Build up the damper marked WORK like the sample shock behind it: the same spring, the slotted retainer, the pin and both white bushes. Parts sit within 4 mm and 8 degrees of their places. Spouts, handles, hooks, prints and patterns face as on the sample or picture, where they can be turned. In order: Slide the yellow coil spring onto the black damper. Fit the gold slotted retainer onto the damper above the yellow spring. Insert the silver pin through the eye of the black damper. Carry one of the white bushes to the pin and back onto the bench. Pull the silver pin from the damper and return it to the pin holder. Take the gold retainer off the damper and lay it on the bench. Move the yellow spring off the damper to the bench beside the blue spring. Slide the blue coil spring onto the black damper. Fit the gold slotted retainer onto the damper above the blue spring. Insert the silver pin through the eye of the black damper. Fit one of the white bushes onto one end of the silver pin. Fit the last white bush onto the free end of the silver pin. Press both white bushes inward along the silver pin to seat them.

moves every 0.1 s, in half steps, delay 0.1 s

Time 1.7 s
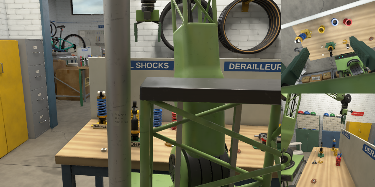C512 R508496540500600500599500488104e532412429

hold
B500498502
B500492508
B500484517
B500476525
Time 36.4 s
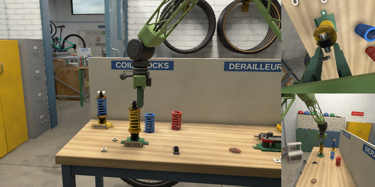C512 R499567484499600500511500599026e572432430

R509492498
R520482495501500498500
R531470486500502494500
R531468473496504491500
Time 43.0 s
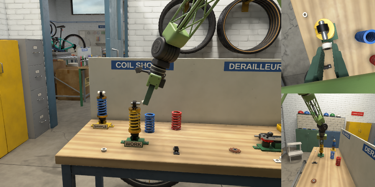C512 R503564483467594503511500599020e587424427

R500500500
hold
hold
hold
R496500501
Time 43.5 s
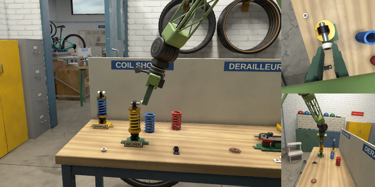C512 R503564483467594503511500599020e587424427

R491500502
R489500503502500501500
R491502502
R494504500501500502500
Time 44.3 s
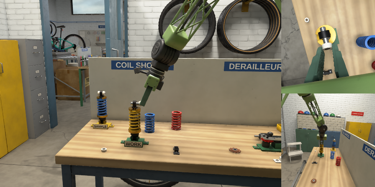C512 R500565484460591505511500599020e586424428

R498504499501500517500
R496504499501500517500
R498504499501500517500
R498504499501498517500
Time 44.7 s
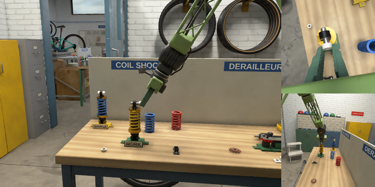C512 R499565484447585506511500599020e588424429

R498504499501500517500
R496504499501500517500
R496504499501500519500
R496504501502500521500
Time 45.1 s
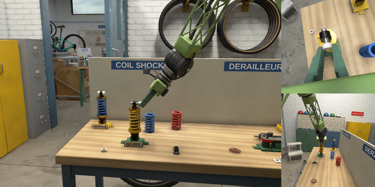C512 R498565484436576507511500599020e589424431

R498502501502500515500
R504500501
R504500499499500502500
R502502499501500504500
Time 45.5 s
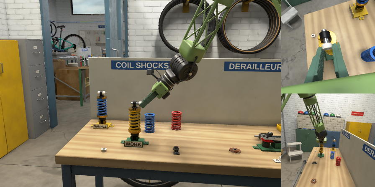C512 R498565484429570508511500599020e589425433

R500504500501500504500
hold
hold
R500502500499500496500
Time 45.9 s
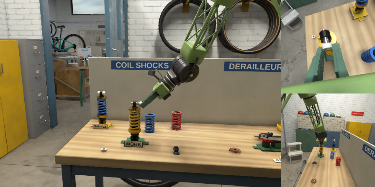C512 R498565484427568508511500599020e589425434

R500500500500500492500
R498500501500500494500
R494500500
R496502501
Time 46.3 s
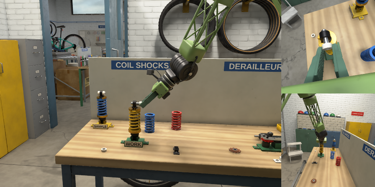C512 R498565484429570508511500599020e589425433

R498502499501500498500
R502504499498500491500
R504504499497500482500
R504504499498500477500
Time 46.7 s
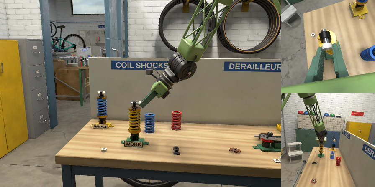C512 R498565484432573507511500599020e589425433

R504504499498500479500
R504502499497500480500
R504502499497500480500
R504502499499500481500
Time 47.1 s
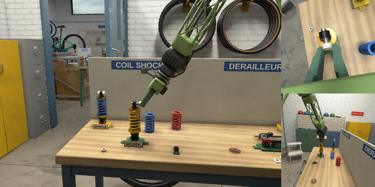C512 R499565484444583506511500599020e588424430

R502502499499500483500
R504502499497500480500
R504500501497500480500
R504500501497500480500
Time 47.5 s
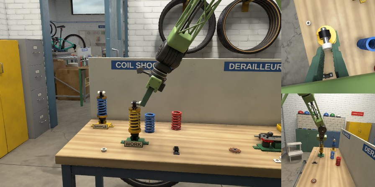C512 R500565483456590505511500599020e587424428

R502498501499500483500
R502496501499500487500
R506494502
R511496499
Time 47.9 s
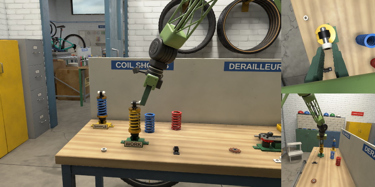C512 R500564484466594504511500599020e585425428

R513498498
R515498498
hold
R504500501
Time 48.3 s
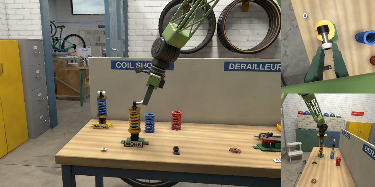C512 R503564483466594504511500599020e587424427

hold
R500500500
hold
hold
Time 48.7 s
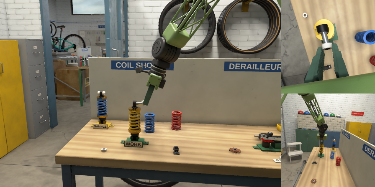C512 R503564483466594504511500599020e587424427

hold
R496502499500500508500
R492502498501500517500
R492502500502498521500
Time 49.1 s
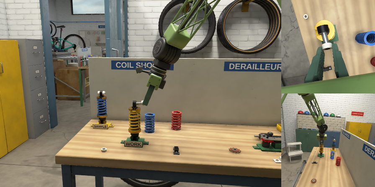C512 R503564483462593504511500599020e587423427

R492502500502498521500
R493502502503500520500
R494502500503500518500
R491500502501500517500
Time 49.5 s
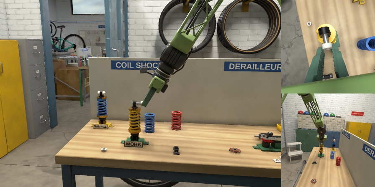C512 R501565483449586506510500599020e589423428

R491500502501500519500
R491500502502500521500
R491500502502500521500
R489500501502500521500
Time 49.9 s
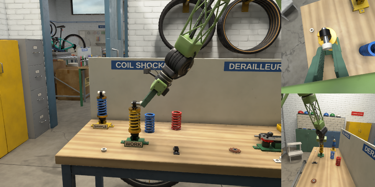C512 R499565484437577507511500599020e589424430

R491502502503500520500
R494502500502500515500
R496504501502500509500
R498506501501500504500
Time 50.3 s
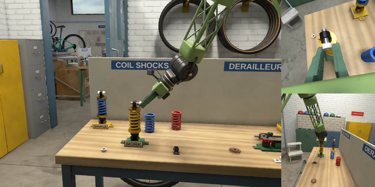C512 R497565484428569508511500599020e589425434

R500508500
hold
R504508499
R507508498
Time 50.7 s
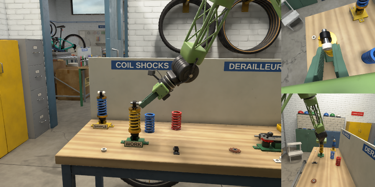C512 R497565484426567508510500599020e588426434

R509508498499500498500
R511508499
R511508499
R507502498
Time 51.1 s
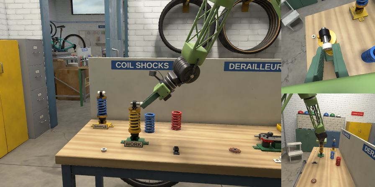C512 R499566484426567508511500599020e589426435

R505498497501500498500
R504494499500500494500
R502494501498500491500
hold
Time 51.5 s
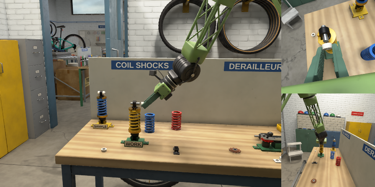C512 R500565484429570508511500599020e590425434

hold
R500500500
hold
R504500501
R512502503499502496500
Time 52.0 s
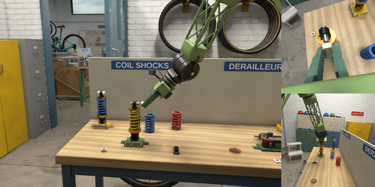C512 R500565484430571507511500599020e590425433

R519506512497502489500
R521512523497502482500
R520516533495502480500
R515516535493502479500
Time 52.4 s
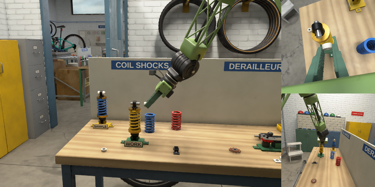C512 R504567487437577507512501599020e591424434

R508514536495504480500
R503514534495504480500
R501514532495502480500
R499518533495502480500
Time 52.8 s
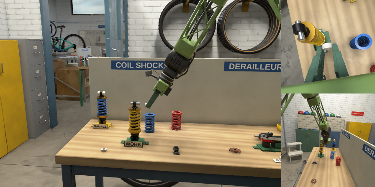C512 R506570495449586504514503599020e589427437

R496520530495504480500
R496518530496504478500
R491522533495502476500
R484526535493504473500
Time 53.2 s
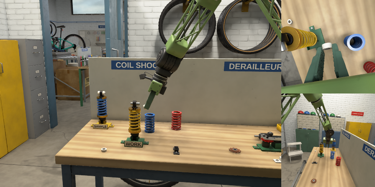C512 R505574502463593502517504598020e584431442

R477532535494504471500
R472534532493504467500
R468536526492506464500
R461540514492506464500
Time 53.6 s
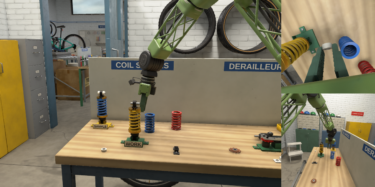C512 R499581509486599497521506598020e573440449

R458538501493506465500
R457536490493504465500
R457534482492504464500
R459532476492504464500
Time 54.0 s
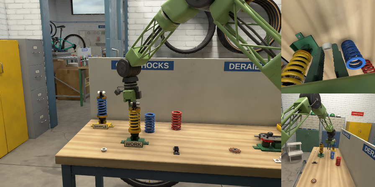C512 R490589508512599491526505596020e555454454

R461532468492506464500
R465530463491506466500
R465530461489504466500
R468528460490504464500
